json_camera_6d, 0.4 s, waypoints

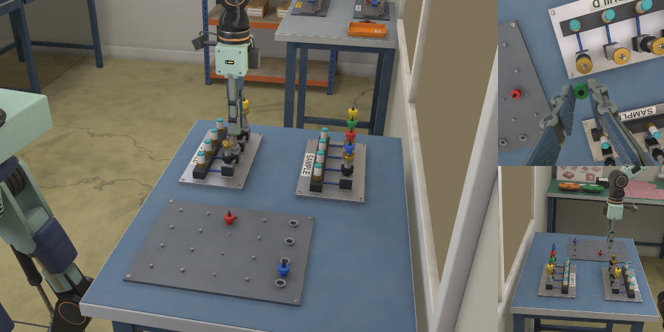R -29 -96 1196, 0 86 51, 19 -50 84, 20. Base. Camera 673, 0 -86 -51
{"arm": {"position": [-0.029, -0.096, 1.196], "rotation": [-0.982, -0.092, 0.162, 0.186, -0.502, 0.844], "gripper": 0.020}, "base": [0.000, 0.000, 0.000]}

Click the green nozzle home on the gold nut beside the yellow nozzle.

{"arm": {"position": [-0.026, -0.152, 1.275], "rotation": [-0.983, -0.093, 0.161, 0.186, -0.505, 0.843], "gripper": 0.000}, "base": [0.000, 0.000, 0.000]}
